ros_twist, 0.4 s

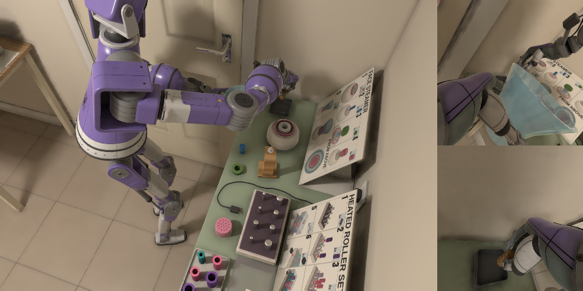R 596 34 113, -1 0 -100, 91 41 -1, 14, tips 15 33 124, 24 61 125, 6 62 125, -11 43 56. L 410 36 62, 41 -87 -28, -90 -43 0, 92, tips 14 8 124, 21 -102 125, 4 -96 126, -12 -95 121. Base. Camera 119 -864 1156, 12 56 -82, 97 -25 -2

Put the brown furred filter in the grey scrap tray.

right_twist: {linear: {x: 0.003, y: 0.009, z: -0.067}, angular: {x: 0.00, y: 0.00, z: 0.00}}
right_gripper: {position: 0.000}
right_thumb: {thumb_x: 0.000, thumb_y: 0.000, thumb_z: 0.000}
right_index: {index_x: 0.000, index_y: 0.000, index_z: 0.000}
right_middle: {middle_x: 0.000, middle_y: 0.000, middle_z: 0.000}
right_ring: {ring_x: 0.000, ring_y: 0.000, ring_z: 0.000}
left_twist: {linear: {x: 0.000, y: 0.000, z: 0.000}, angular: {x: 0.00, y: 0.00, z: 0.00}}
left_gripper: {position: 0.077}
left_thumb: {thumb_x: 0.004, thumb_y: 0.000, thumb_z: 0.000}
left_index: {index_x: 0.001, index_y: -0.002, index_z: -0.002}
left_middle: {middle_x: 0.000, middle_y: 0.000, middle_z: 0.000}
left_ring: {ring_x: 0.000, ring_y: 0.000, ring_z: 0.000}
cmd_vel: {linear: {x: 0.000, y: 0.000}, angular: {z: 0.000}}
